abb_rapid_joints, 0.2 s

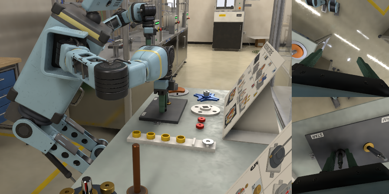R joints 111 64 -77 125 -94 94 -101, 429 -285 28, 1 0 -100, 32 95 0, 32. L joints 151 59 -95 124 -68 98 -115, 406 261 176, 0 1 -100, 0 100 1, 110. Torso joints 309. Base. Camera 310 -1318 422, 5 95 -32, 100 -5 -1
T_ROB_R: MoveAbsJ [111.4,63.8,-77.3,125.0,-93.6,94.3,-100.6], vmax, fine, tool0;
T_ROB_R: g_MoveTo 32.1;
T_ROB_L: MoveAbsJ [150.9,59.2,-94.9,123.6,-67.9,98.2,-114.6], vmax, fine, tool0;
T_ROB_L: g_MoveTo 110.0;
Set_torso [309.2];
Set_base [0.0,0.0,0.0];

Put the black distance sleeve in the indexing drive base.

T_ROB_R: MoveAbsJ [111.3,63.8,-77.4,125.0,-93.7,94.2,-100.6], vmax, fine, tool0;
T_ROB_R: g_MoveTo 37.7;
